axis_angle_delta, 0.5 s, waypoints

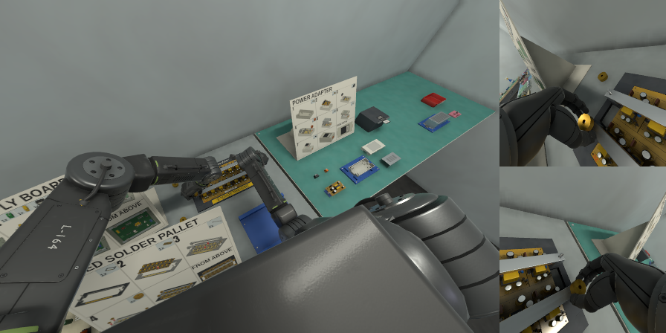R 516 -240 850, 0 -1 -100, 59 -81 1, 20, tips 14 23 104, 20 56 105, 5 54 105, -9 36 47, -18 35 43. L 494 64 850, 0 0 -100, -23 -97 0, 30, tips 13 -18 104, 20 -60 105, 5 -60 106, -8 -34 55, -18 -33 50. Base. Camera 120 -29 1499, 52 -23 -83, -40 -92 0

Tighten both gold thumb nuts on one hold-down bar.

right position: -0.1 0.0 0.0; rotation: 0.00 0.01 1.00 31.0; gripper: 2.9; thumb: 0.0 -0.6 0.0; index: 0.0 0.5 0.0; middle: 0.0 0.5 0.0; ring: 0.0 -0.1 0.0; little: 0.0 0.0 0.0
left position: -0.1 0.0 -0.1; rotation: 0.00 0.01 -1.00 10.9; gripper: 0.6; thumb: 0.1 -1.5 -0.3; index: -0.1 0.9 -0.1; middle: 0.0 0.9 -0.2; ring: 0.0 0.0 -0.3; little: 0.1 0.0 -0.2
base: 0.0 0.0 0.0
